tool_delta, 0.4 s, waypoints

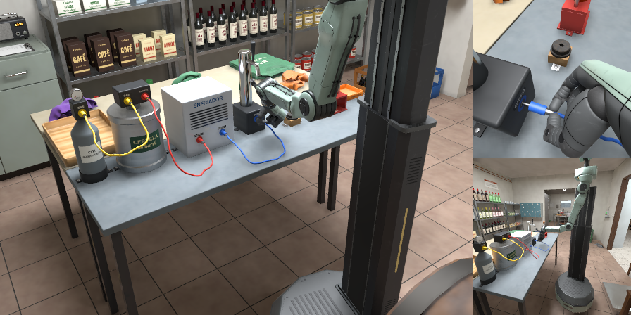R 80 885 1805, -44 86 25, 81 27 52, 0, tips 20 45 128, 25 66 131, 8 54 75, -13 52 67. Base. Camera 947, -2 50 87, 100 4 0

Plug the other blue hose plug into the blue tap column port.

R522497508500500500500t505514494i504485491m500500500r500500500
